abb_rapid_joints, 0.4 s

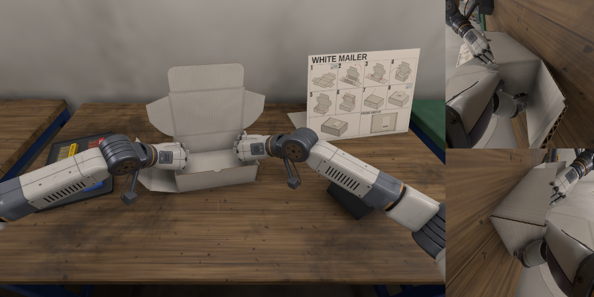R joints 50 38 -61 95 65 -39 -70, 634 -76 31, 74 7 -67, -15 99 -5, 3, tips 13 35 124, 21 53 124, 4 53 125, -13 53 122, -28 51 108. L joints 54 51 -69 110 52 -43 -43, 585 154 34, 67 13 -73, -7 99 12, 10, tips 15 -35 125, 21 -60 125, 4 -59 125, -12 -60 122, -27 -62 110. Torso joints 613. Base. Head 0 45. Camera 129 1 547, 71 0 -71, 0 -100 0
T_ROB_R: MoveAbsJ [50.4,38.0,-61.3,95.5,65.5,-38.8,-70.3], vmax, fine, tool0;
T_ROB_R: g_MoveTo 3.1;
T_ROB_R: Set_thumb [12.7,34.9,123.9];
T_ROB_R: Set_index [20.5,52.9,123.8];
T_ROB_R: Set_middle [3.6,53.0,125.0];
T_ROB_R: Set_ring [-13.1,52.6,121.7];
T_ROB_R: Set_little [-27.6,51.4,108.3];
T_ROB_L: MoveAbsJ [54.0,51.4,-68.5,109.8,51.7,-42.9,-42.6], vmax, fine, tool0;
T_ROB_L: g_MoveTo 9.5;
T_ROB_L: Set_thumb [15.2,-34.6,124.7];
T_ROB_L: Set_index [21.1,-59.5,125.4];
T_ROB_L: Set_middle [4.3,-58.7,125.4];
T_ROB_L: Set_ring [-12.3,-60.0,121.5];
T_ROB_L: Set_little [-27.4,-61.7,109.7];
Set_torso [612.9];
Set_base [0.0,0.0,0.0];
Set_head [0.0,45.0];

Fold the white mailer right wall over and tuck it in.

T_ROB_R: MoveAbsJ [48.9,38.6,-61.3,94.9,66.3,-35.4,-73.5], vmax, fine, tool0;
T_ROB_R: g_MoveTo 0.0;
T_ROB_R: Set_thumb [17.7,74.9,101.9];
T_ROB_R: Set_index [19.6,35.1,114.7];
T_ROB_R: Set_middle [5.3,41.3,118.9];
T_ROB_R: Set_ring [-11.5,47.0,118.9];
T_ROB_R: Set_little [-27.4,50.8,108.1];
T_ROB_L: MoveAbsJ [54.0,51.2,-68.6,109.5,51.5,-42.8,-42.7], vmax, fine, tool0;
T_ROB_L: g_MoveTo 0.0;
T_ROB_L: Set_thumb [15.3,-42.6,124.7];
T_ROB_L: Set_index [21.1,-51.1,125.5];
T_ROB_L: Set_middle [4.3,-50.6,125.5];
T_ROB_L: Set_ring [-12.3,-52.0,121.5];
T_ROB_L: Set_little [-27.5,-53.8,108.7];
